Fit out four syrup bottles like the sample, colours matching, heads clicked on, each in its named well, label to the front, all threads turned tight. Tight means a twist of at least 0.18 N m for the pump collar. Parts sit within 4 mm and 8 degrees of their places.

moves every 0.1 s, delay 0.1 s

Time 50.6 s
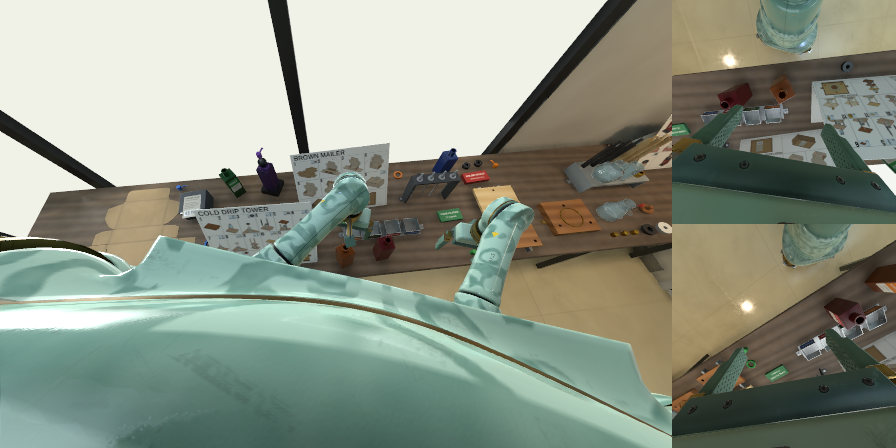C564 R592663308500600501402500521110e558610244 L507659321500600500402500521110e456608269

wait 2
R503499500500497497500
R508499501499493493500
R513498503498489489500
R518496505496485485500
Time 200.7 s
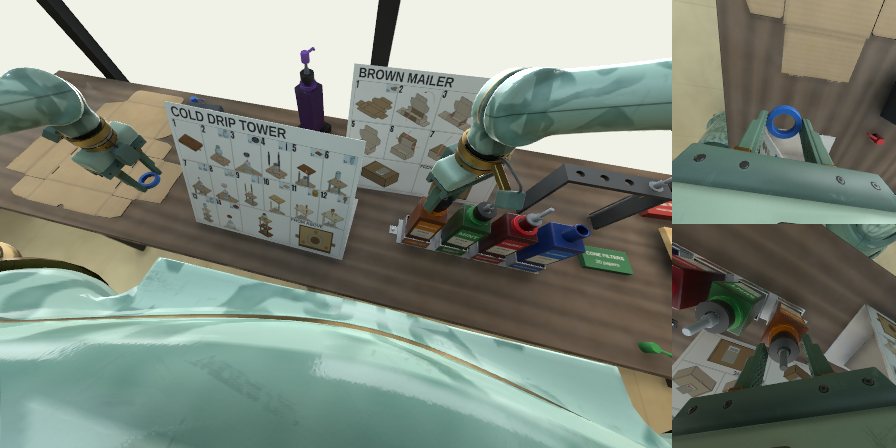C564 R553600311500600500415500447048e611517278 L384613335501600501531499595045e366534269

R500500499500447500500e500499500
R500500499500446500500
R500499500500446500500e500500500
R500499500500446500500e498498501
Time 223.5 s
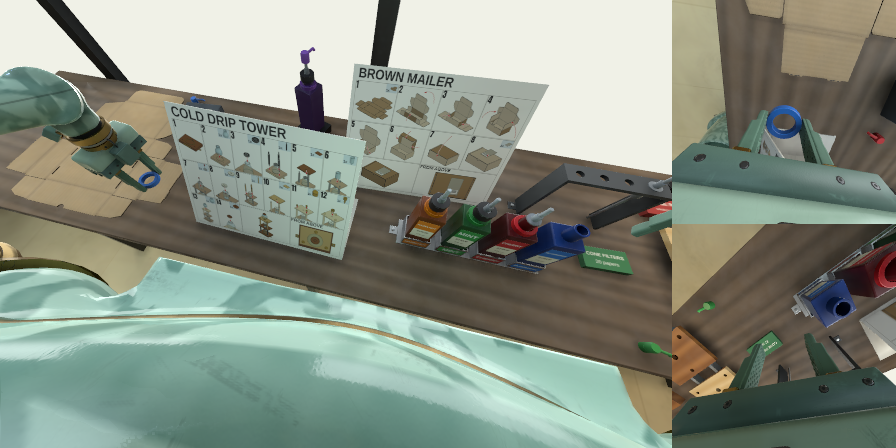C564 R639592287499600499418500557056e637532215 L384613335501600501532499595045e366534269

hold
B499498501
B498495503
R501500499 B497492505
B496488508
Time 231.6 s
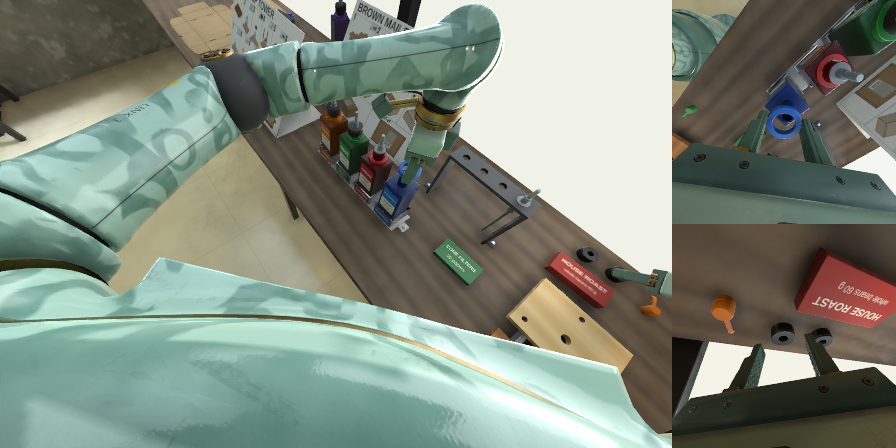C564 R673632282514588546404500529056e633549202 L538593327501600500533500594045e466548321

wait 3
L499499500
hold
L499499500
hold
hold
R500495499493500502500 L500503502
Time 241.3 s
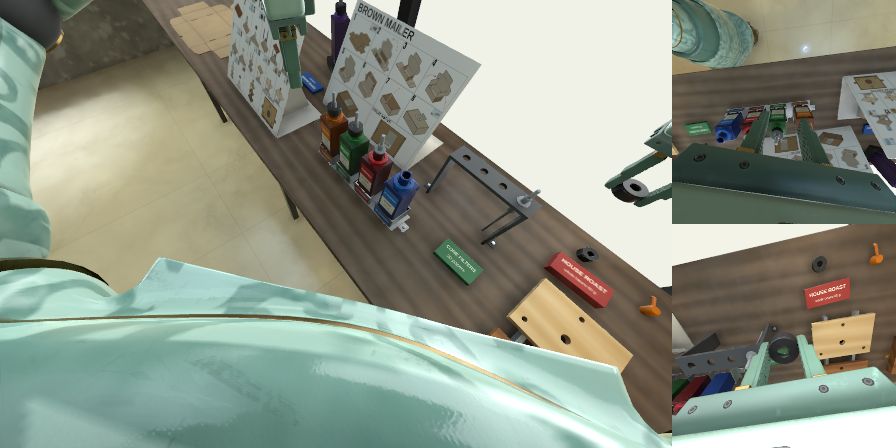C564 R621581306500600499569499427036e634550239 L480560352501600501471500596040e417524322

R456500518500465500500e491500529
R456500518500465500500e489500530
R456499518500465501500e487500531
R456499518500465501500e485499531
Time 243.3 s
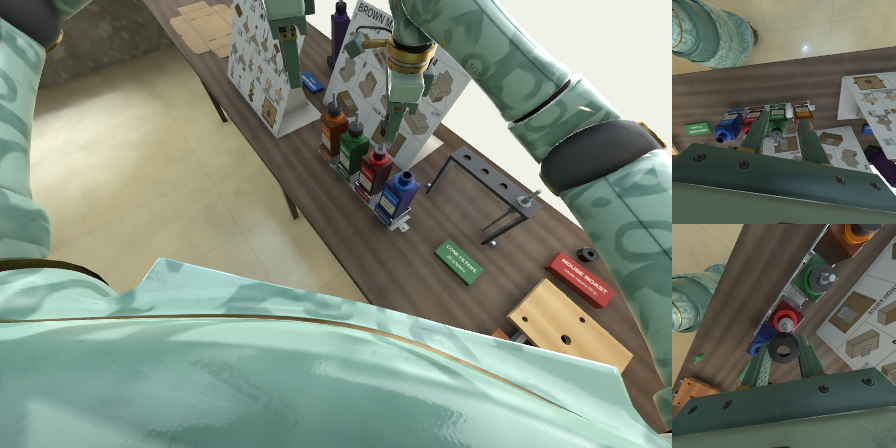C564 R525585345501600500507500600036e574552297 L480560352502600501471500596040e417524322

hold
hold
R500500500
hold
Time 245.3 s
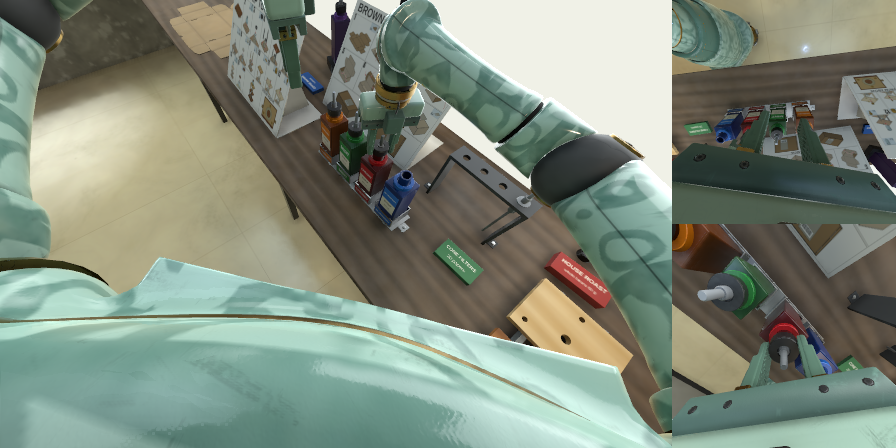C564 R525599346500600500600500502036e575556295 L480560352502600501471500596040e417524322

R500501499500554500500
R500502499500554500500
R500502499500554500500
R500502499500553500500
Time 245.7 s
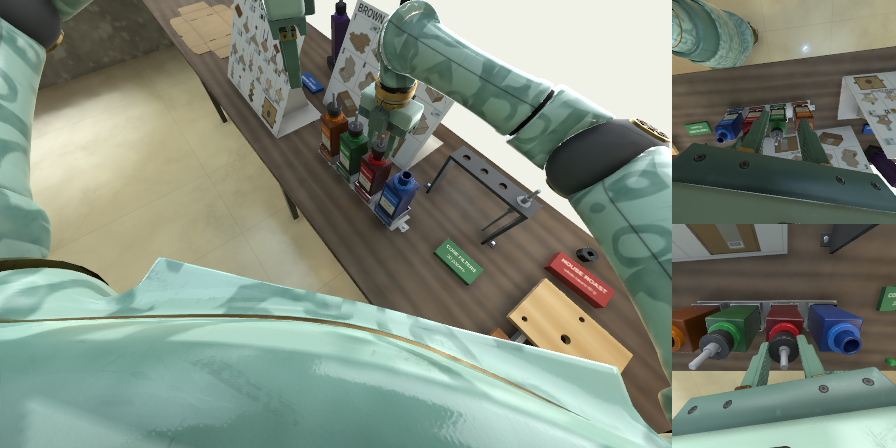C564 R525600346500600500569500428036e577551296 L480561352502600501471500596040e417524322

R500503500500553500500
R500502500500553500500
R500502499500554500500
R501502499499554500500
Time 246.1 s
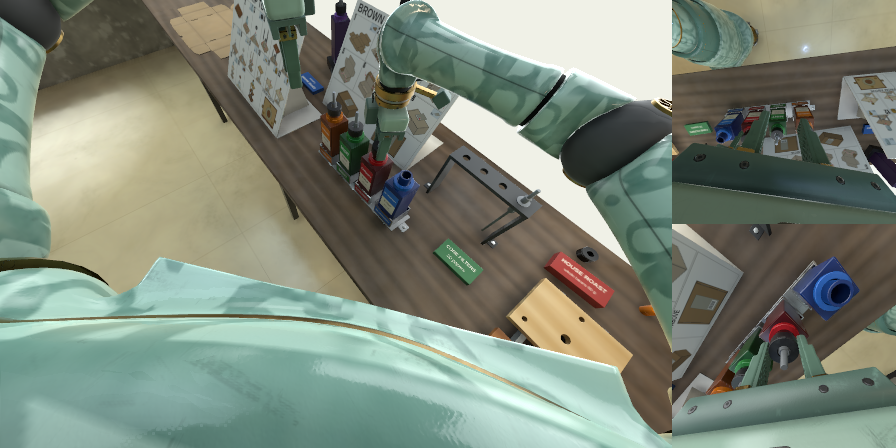C564 R525600346500600500494500400036e578546297 L480561352502600501471500596040e417524322

R501502499499554500500
R500502499500553500500
R500502499500554500500
R500502499499554500500
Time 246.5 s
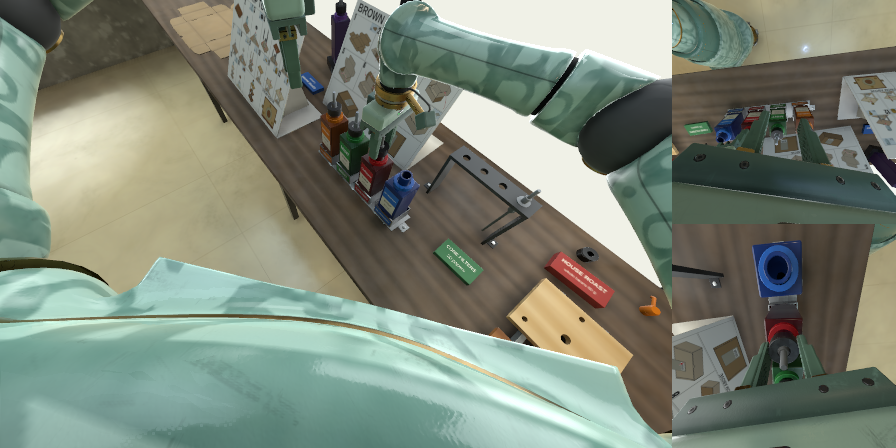C564 R525600346500600500423500437036e579541298 L480560352502600501471500596040e417524322

R500502499499553500500
R500502499500553500500
R501502499500553500500
R500502499499553500500
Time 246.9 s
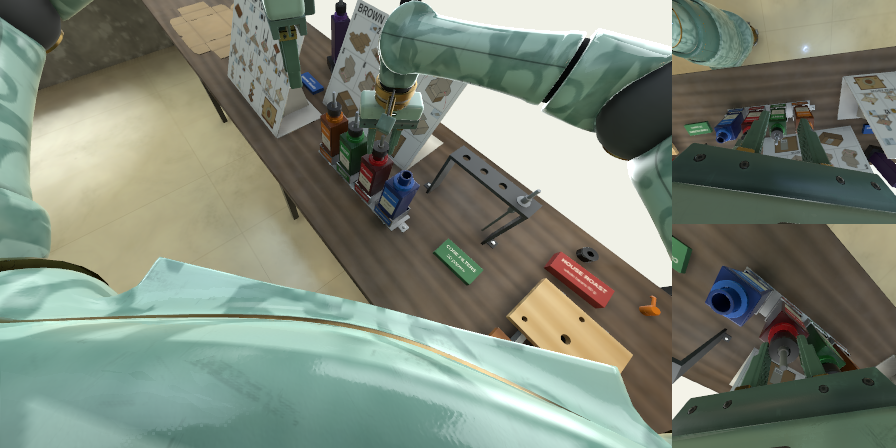C564 R525600346500600500401500513036e578536298 L480560352502600501471500596040e417524322

R500502499500554500500
R500502499500554500500
R500502499500553500500
R500501499500554500500
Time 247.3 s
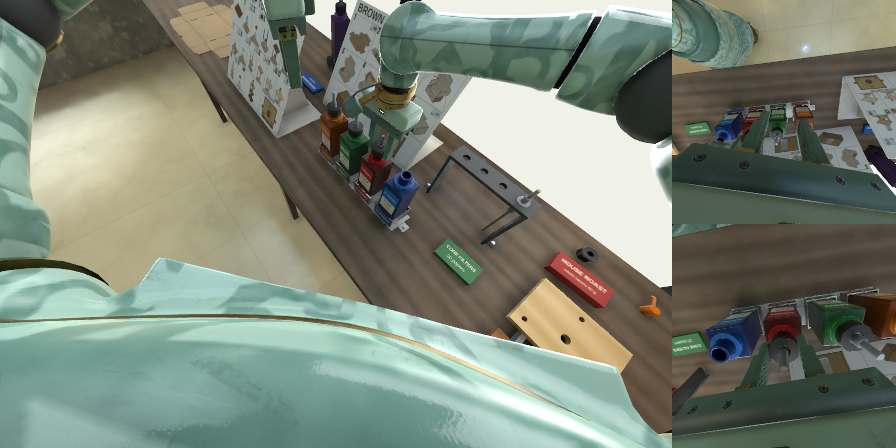C564 R525600346500600500443500582036e577530298 L480560352502600501471500596040e417524322

R500501499500550500500
R500501499500530500500
R500501499500510500500
hold
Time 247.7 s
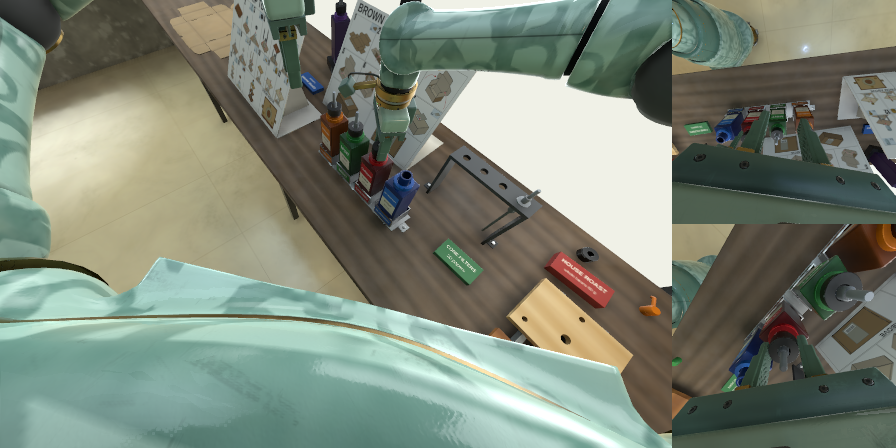C564 R525600346500600500498500600036e576525298 L480560352502600501471500596040e417524322

hold
R500501499500500500512
hold
hold
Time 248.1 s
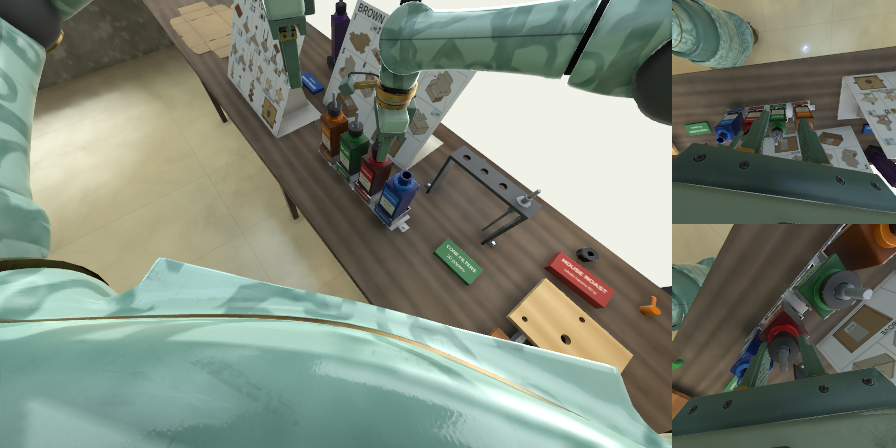C564 R525600346500600500499500600048e576525298 L480560352502600501471500596040e417524322

hold
R500499499500495500500
R500499499500476500500
R500499500500457500500
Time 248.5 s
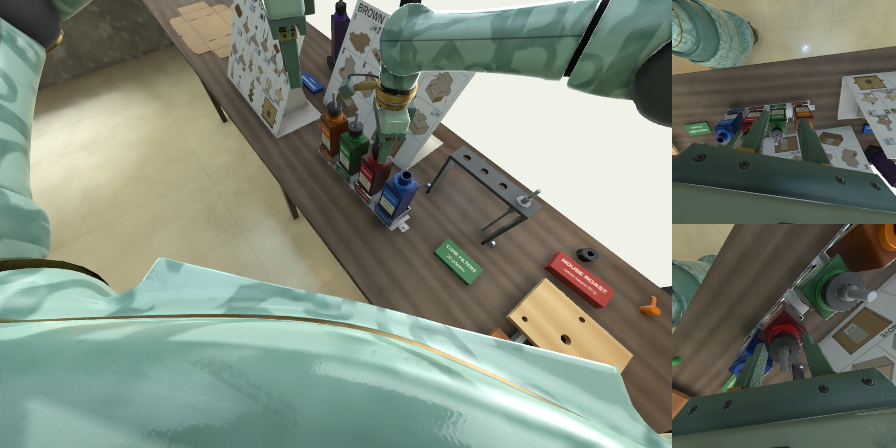C564 R525600345500600500482500598048e576527298 L480560352502600501471500596040e417524322

R500499500500448500500
R500500499500447500500
R500500499500447500500
R500499500500446500500
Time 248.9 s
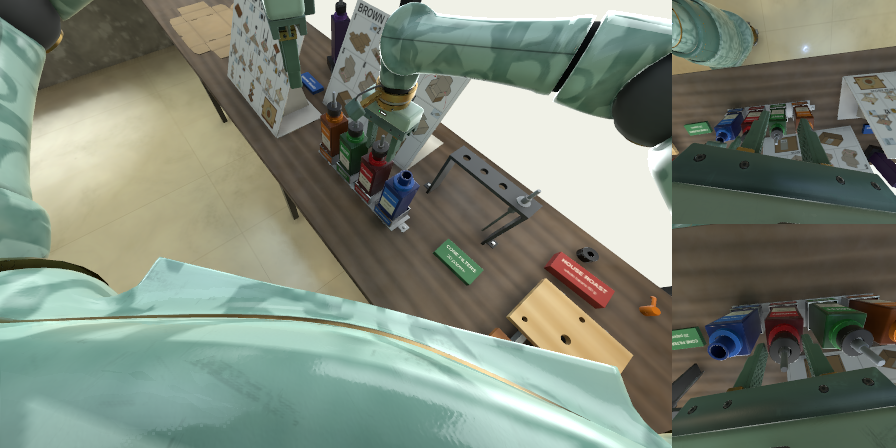C564 R525600345500600500423500564048e578531298 L480560352502600501471500596040e417524322

R499499500500446500500
R499499499500447500500
R500499499500446500500
R500499500501447500500
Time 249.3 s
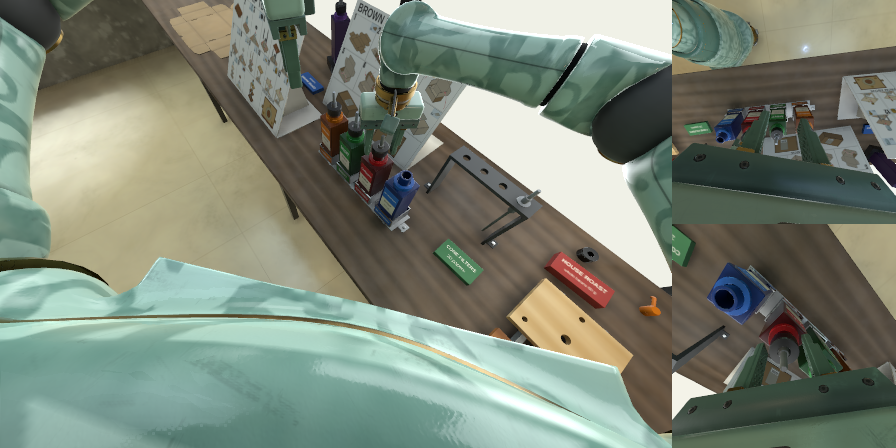C564 R525600345500600499401500487048e578537298 L480560352502600501471500596040e417524322

R500500499500447500500
R500500499500447500500
R499500499500446500500
R500500499500447500500
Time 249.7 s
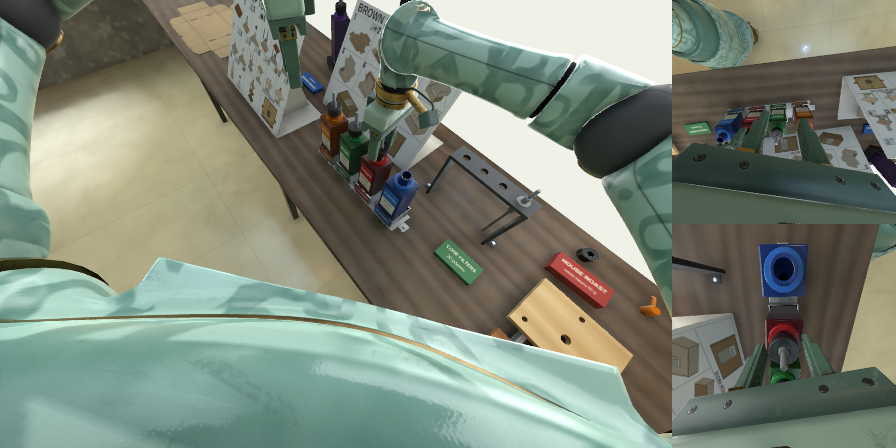C564 R525600345500600499442499418048e579543297 L480560352502600501471500596040e417524322

R500500500501446500500
R500500500501447500500
R500500499500447500500
R500499499500446500500
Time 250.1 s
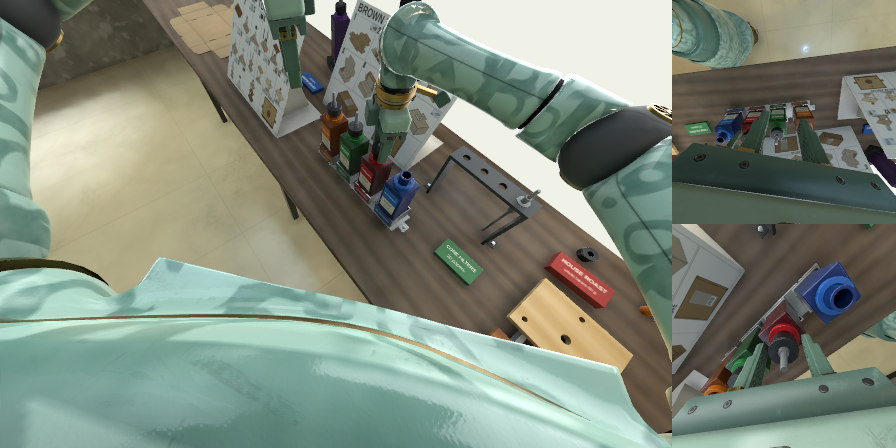C564 R525600345500600500521500402048e578548297 L480560352502600501471500596040e417524322

R499499499500446500500
R499499499501446500500
R500500500501447500500
R501500500500447500500
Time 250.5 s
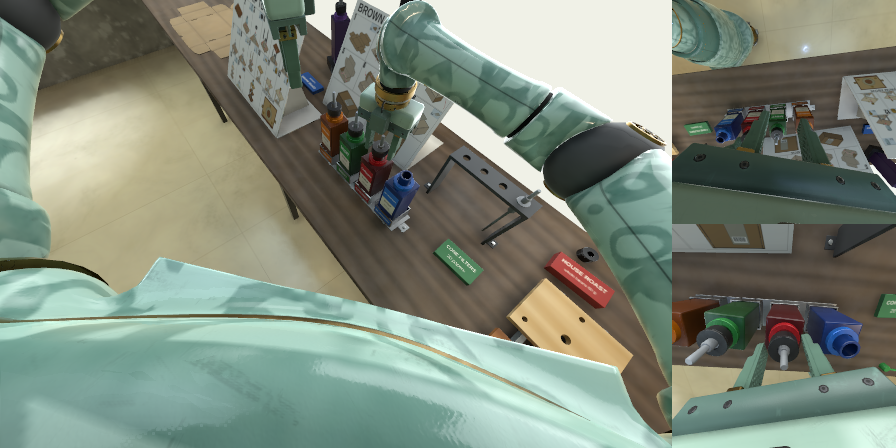C564 R525600345500600500586500449048e577552296 L480560352502600501471500596040e417524322

R500500499500447500500
R499500499500446500500
R500499500501446500500
R500499499501446500500
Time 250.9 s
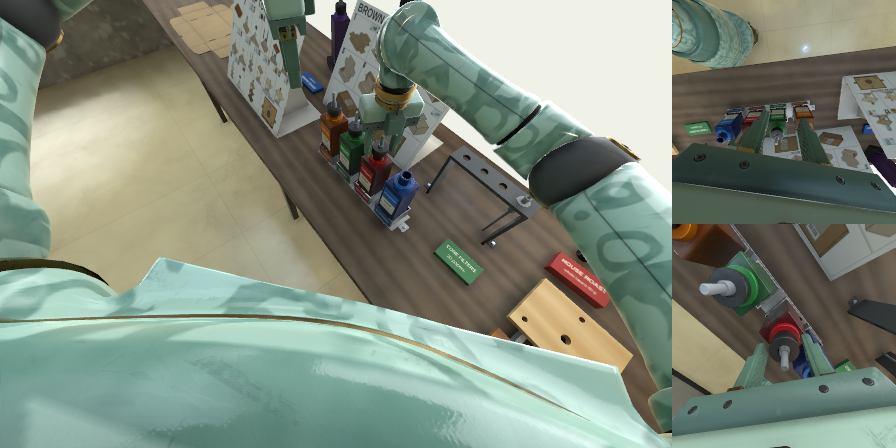C564 R525600345500600499596500529048e575556295 L480560352502600501471500596040e417524322

R500500499500446500500e493513497
R500500500500447500500
R500500500500447500500
R500499499500450500500
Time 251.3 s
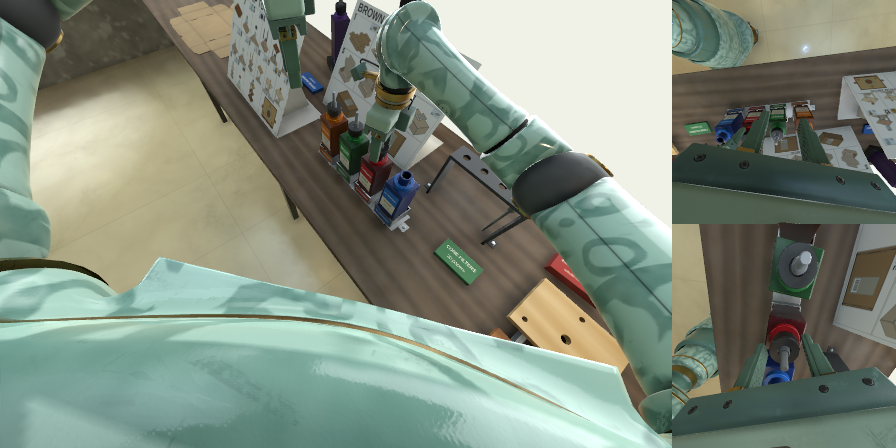C564 R525600345500600500544500590048e573562294 L480560352502600501471500596040e417524322

R500500499500469500500
hold
hold
hold
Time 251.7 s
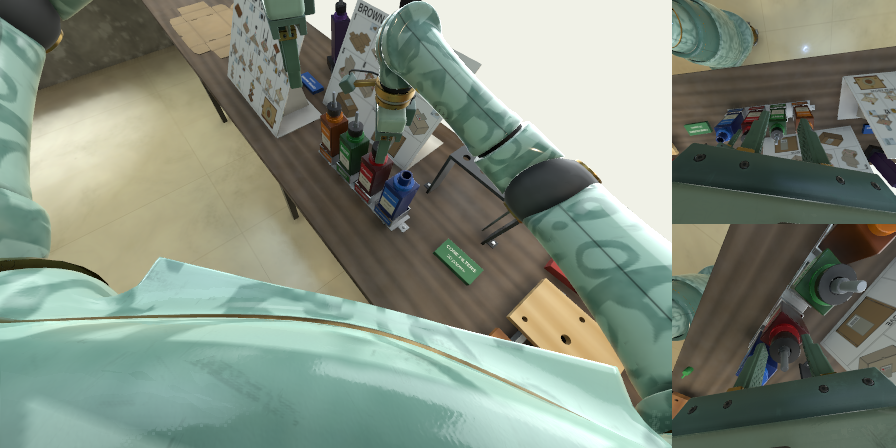C564 R525600345500600500508500600048e571564293 L480560352502600501471500596040e417524322

R500499499500500500485
hold
hold
hold
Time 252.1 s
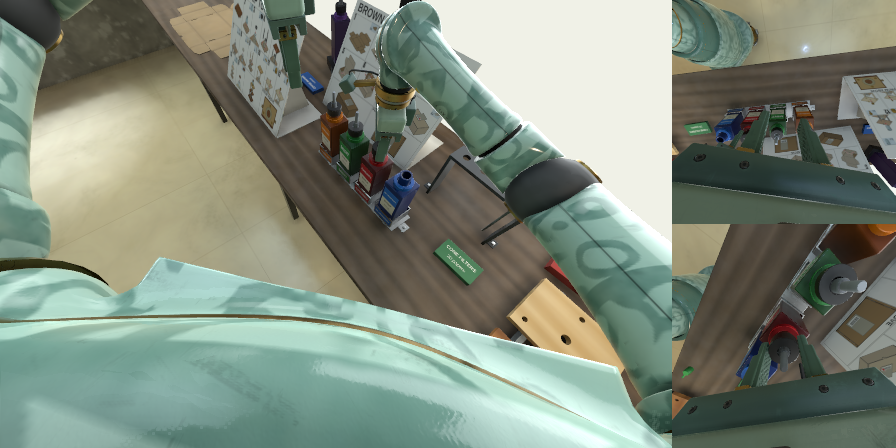C564 R525600345500600499508501600037e571564293 L480560352502600501471500596040e417524322

R500499500501512500495
R499499500501534500500
R499499500501549500500
R500499499500553500500
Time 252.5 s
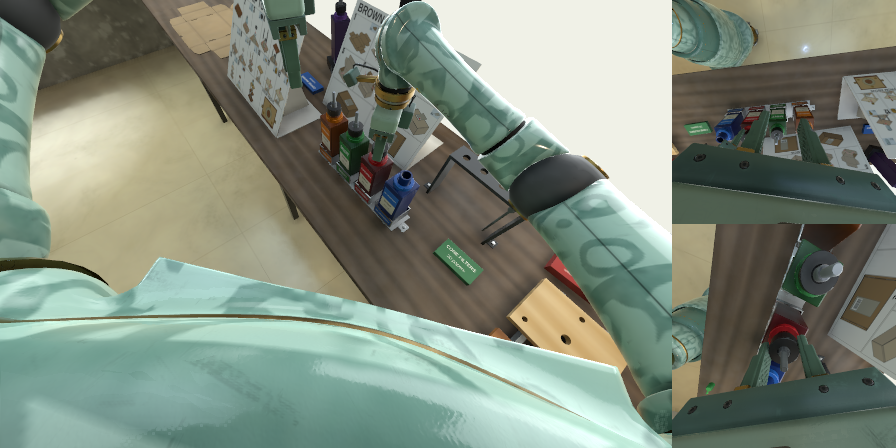C564 R525600345500600500541500591037e572562294 L480560352502600501471500596040e416524322

R500499499500553500500e505493501
R499499500500554500500
R499499500500554500500
R500499500500554500500
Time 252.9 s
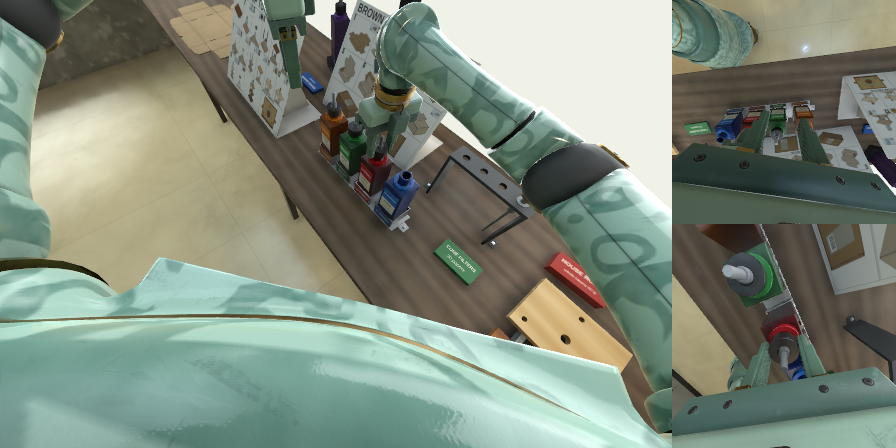C564 R525600346500600500595500532037e574559295 L480561352501600501471500596040e416524322

R500500500500554500500
R500500499500554500500
R500500499500553500500
R500500500500553500500
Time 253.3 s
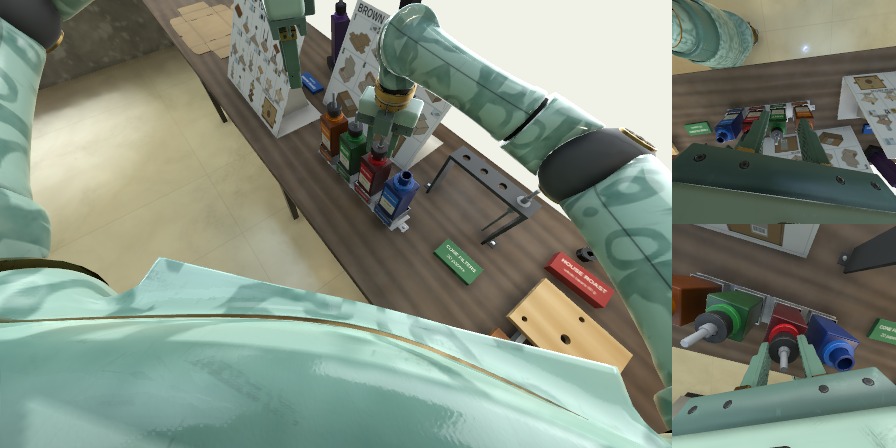C564 R525600346500600500588500452037e576554296 L480561352502600501471500596040e417524322

R500500500500553500500
R500500500500554500500
R500500500500554500500
R500500500500553500500
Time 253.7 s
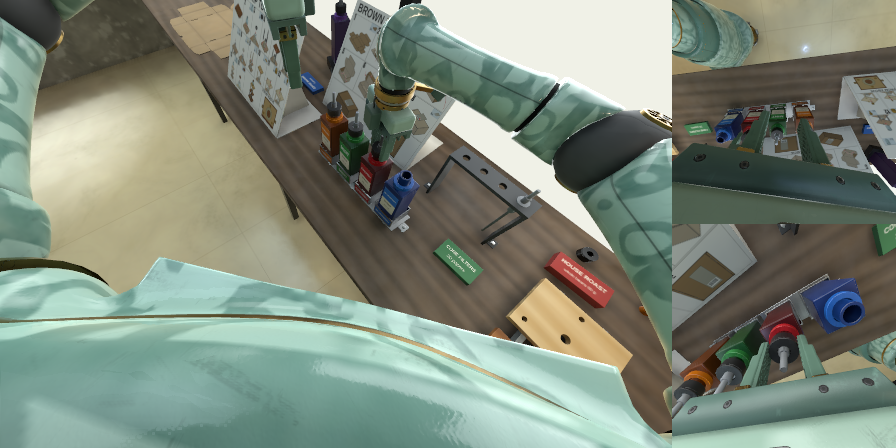C564 R525600346500600500524500403037e578549297 L480561352502600501471500596040e417524322

R500500500500553500500
R500500500500554500500
R501500499500554500500
R501500499500553500500
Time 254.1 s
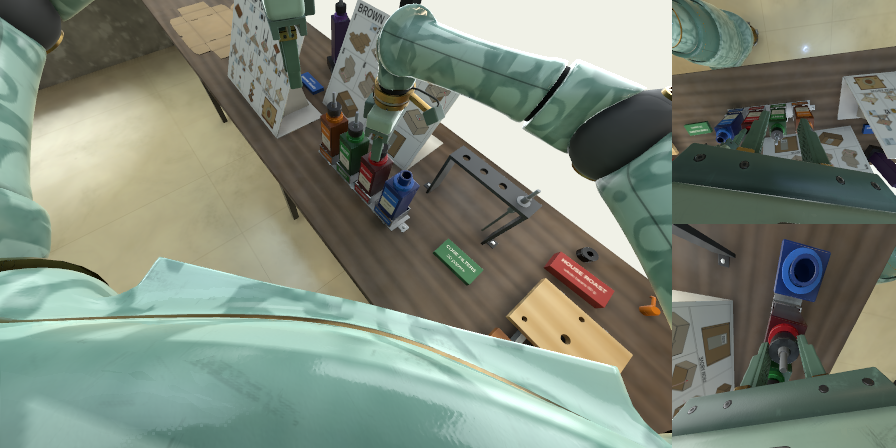C564 R525600346501600500445501416037e578544297 L480561352502600501471500596040e417524322

R501500499500553500500
R500500499500553501500
R500500499500554501500
R500500499500554500500
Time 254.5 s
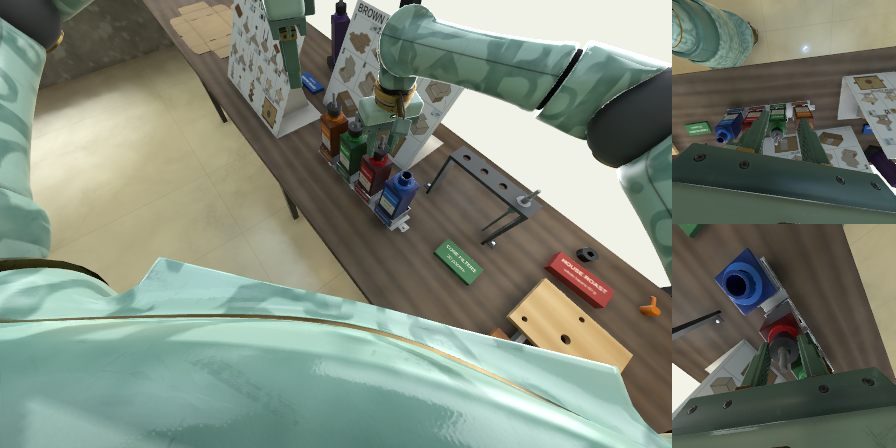C564 R525601346501600500401501483037e578538298 L480561352502600501471500596040e417524322

R500500499500553500500
R500500499500553500500
R500500499500553500500
R500500498500553500500
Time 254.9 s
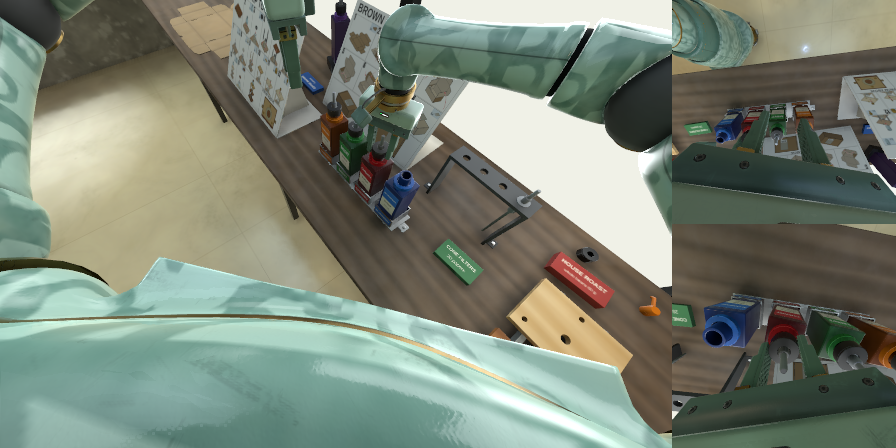C564 R525601345501600499421501561037e577533298 L480561352502600501471500596040e417524322

R500500498500554500500
R500500499500553500500
R500500499500541500500
R500499499500519500500
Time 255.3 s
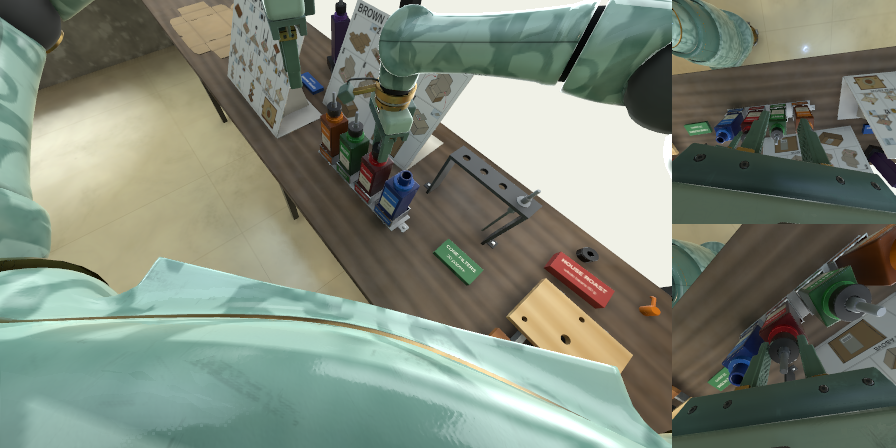C564 R525601345500600499488501599037e576527298 L480561352502600501471500596040e417524322

hold
hold
R500499499500500500511
hold
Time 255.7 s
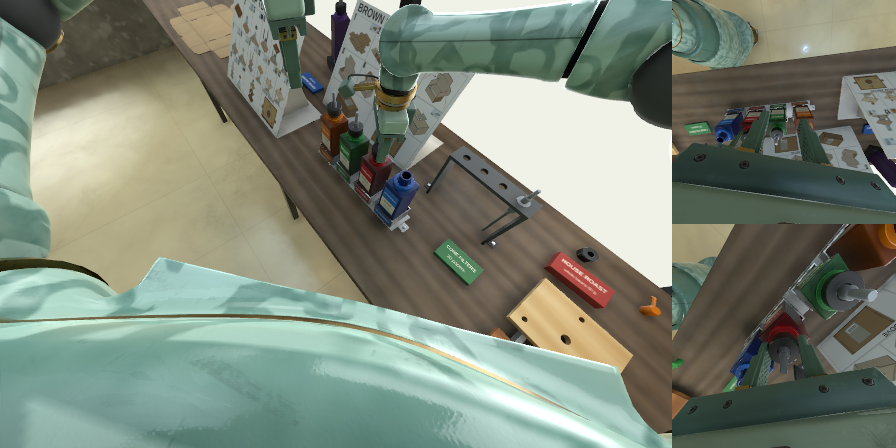C564 R525601345500600499498501600048e576526298 L480561352502600501471500596040e417524322

hold
hold
R499500500500496500500
R499500499500477500500
R500499499500457500500
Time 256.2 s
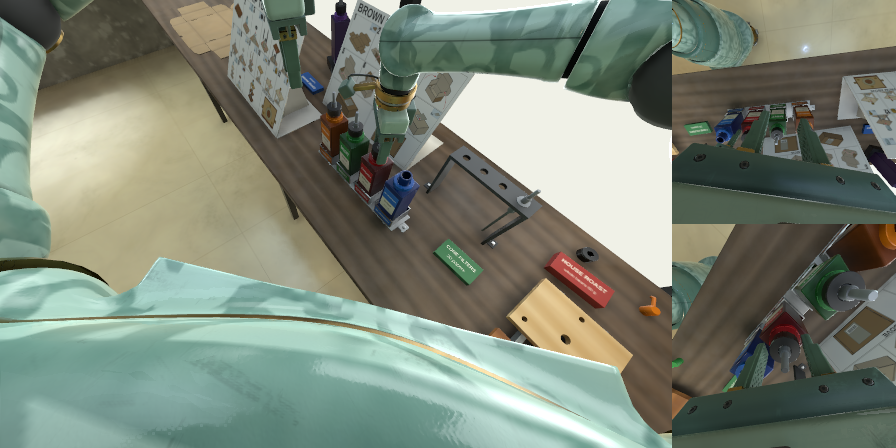C564 R525601345500600499495501600048e576526298 L480561352502600501471500596040e417524322

R501500500500448500500
R500500500500447500500
R500500500500447500500
R500499500501446500500
